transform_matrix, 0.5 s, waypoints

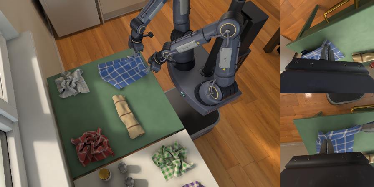R 352 -269 881, 14 0 -99, 4 100 0, 2. L 325 -136 864, 39 -27 -88, 57 82 0, 3. Base. Camera 651 490 1867, -19 -44 -88, -90 44 -3
right matrix: -0.989 0.036 0.141 0.352 0.036 0.999 -0.003 -0.269 -0.141 0.002 -0.990 0.881; gripper: 0.002
left matrix: -0.724 0.570 0.389 0.325 0.501 0.822 -0.272 -0.136 -0.475 -0.003 -0.880 0.864; gripper: 0.003
base: 0.000 0.000 0.000

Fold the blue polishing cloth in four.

right matrix: -0.989 0.034 0.143 0.351 0.033 0.999 -0.006 -0.238 -0.143 -0.001 -0.990 0.852; gripper: 0.000
left matrix: -0.725 0.570 0.388 0.324 0.501 0.822 -0.270 -0.105 -0.473 -0.001 -0.881 0.845; gripper: 0.005
